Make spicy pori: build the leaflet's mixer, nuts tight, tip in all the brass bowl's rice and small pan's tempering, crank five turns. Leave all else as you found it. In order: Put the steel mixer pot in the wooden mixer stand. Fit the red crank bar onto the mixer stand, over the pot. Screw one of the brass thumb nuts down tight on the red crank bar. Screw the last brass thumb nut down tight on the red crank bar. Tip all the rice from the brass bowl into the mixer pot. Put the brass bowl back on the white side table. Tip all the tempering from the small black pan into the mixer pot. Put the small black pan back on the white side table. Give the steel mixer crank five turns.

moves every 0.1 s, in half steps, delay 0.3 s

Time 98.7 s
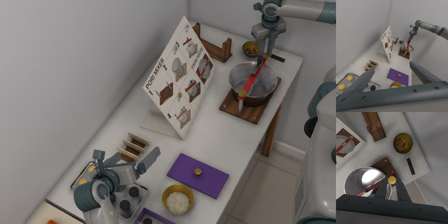C552 R580827576501600500597499526027e657757541 L458778431535552578591461485128e472788317

R500498498502644502500e502506498
R498498498501644504500
R498498498503644505500e500512498
R498498498503644503500
R498498498502644502500
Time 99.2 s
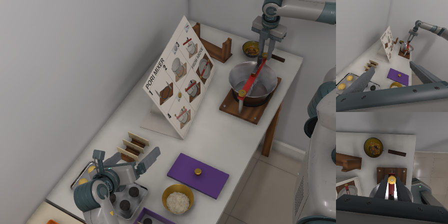C552 R580827576501600500574499433027e657758541 L458778431535552578591461485128e472788317

R500498498502642502500e502506498
R500498498503642503500
R500498498503642503500e502508498
R500498500503644503500
R500498500503644503500e496510501
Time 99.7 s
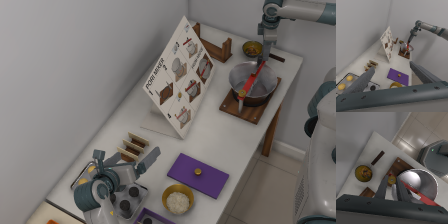C552 R580828576500600501483501401027e658759541 L458778431535552578591461485128e472788317

R500498500502644502500
R500498500503644503500
R500498500503644503500e498504502
R500498500503644503500
R500498498502644502500e498510502
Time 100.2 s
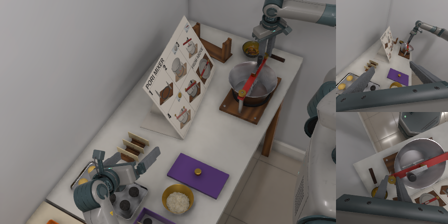C552 R580828576500600502408501462027e658760541 L458778431535552578591461485128e472787316

R501498496501646504500
R501498496502646502500e493510503
R500498498502646502500
R500498498502644502500e493510503
R500498498501636504500
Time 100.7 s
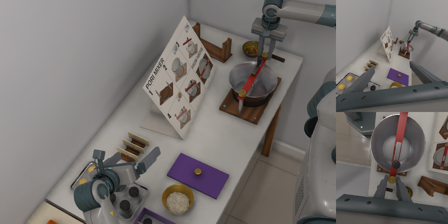C552 R580828576501600502418500557029e657761541 L458778431535552578591461485128e472788317

R500498498502600502500
R500498498502558502500
hold
hold
R502496498
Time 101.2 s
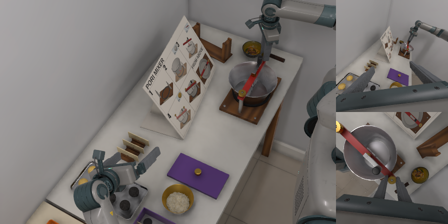C552 R579828576502600501492499600028e656762541 L458778431535552578591461485128e472787316

hold
R502496498502500500517
R502496498502498500500
hold
hold
hold
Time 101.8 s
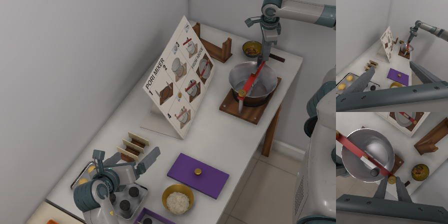C552 R579828576502600501498499600043e657762541 L458778431535552578591461485128e472787316

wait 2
R501478496
R499456494500494500500
R491426484498476498500e483496511
R480408469497454497486
R459408444495434497500
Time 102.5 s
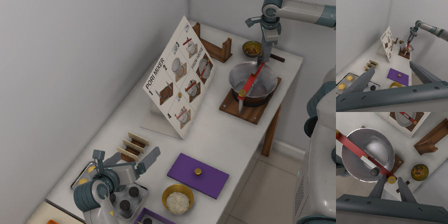C552 R579827576501600502497498600044e657762541 L458778431535552578591461485128e472787316

R440424419493424496500e448464532
R426450400491420496500
R420472388491418496500
R414486385488418497500
R415496383488418499500
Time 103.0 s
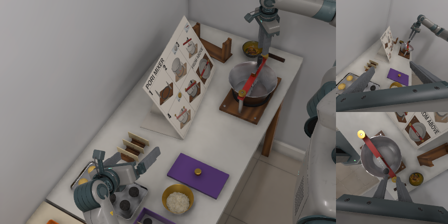C552 R574812569502600500466501594030e652760544 L458778431535552578591461485128e472788316

R413502383488418499500
R415504383487418501500
R415506383487418501500
R414508385487418503500
R412510385487418503500e376478522
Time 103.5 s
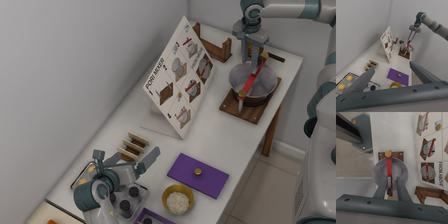C552 R557808546506600496421507560030e637754551 L458778431535552578591461485128e472788317

R413512383485420505500e371476517
R413512383485420505500e366476512
R414514385485420505500e360476504
R414516385484420507500e359486498
R414516385484420507500e359488492
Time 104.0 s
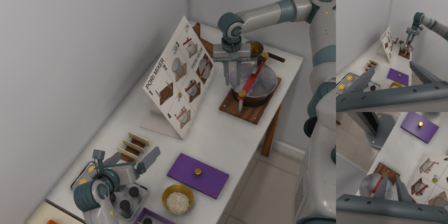C552 R539811523509599492401509506030e614749556 L458778431535552578591461485128e472787316

R414516385484420509500e358496484
R415516383484420509500e354500474
R415516383483420511500e358504467
R415516383481420510500e359508459
R414516385481420512500e365510452
